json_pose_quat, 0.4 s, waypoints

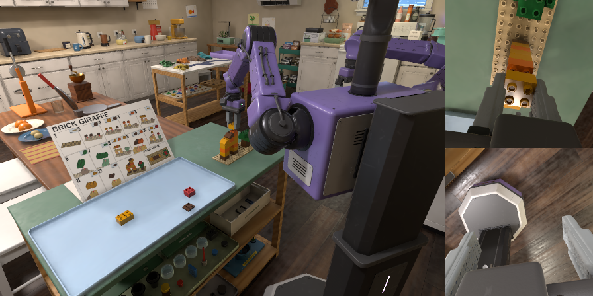R 355 -260 291, 0 0 -100, 0 -100 0, 94. L 573 150 152, 0 0 -100, -87 -49 0, 31. Base. Camera -465 564 618, 84 -29 -46, -34 -94 -2
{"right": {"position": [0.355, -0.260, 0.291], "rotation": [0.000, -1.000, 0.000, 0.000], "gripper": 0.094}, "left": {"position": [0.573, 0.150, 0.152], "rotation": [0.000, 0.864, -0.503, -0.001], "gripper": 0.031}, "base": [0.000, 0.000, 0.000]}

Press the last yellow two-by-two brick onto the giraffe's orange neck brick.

{"left": {"position": [0.573, 0.150, 0.140], "gripper": 0.021}}
